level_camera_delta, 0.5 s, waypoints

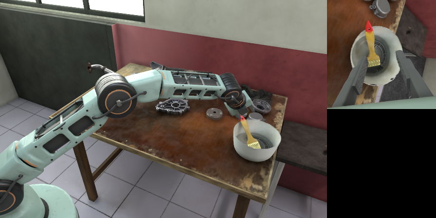R 327 591 808, 51 76 40, 81 -58 7, 49. Camera 787, -1 57 82, 100 1 0

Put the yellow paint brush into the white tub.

R482454486500500500531
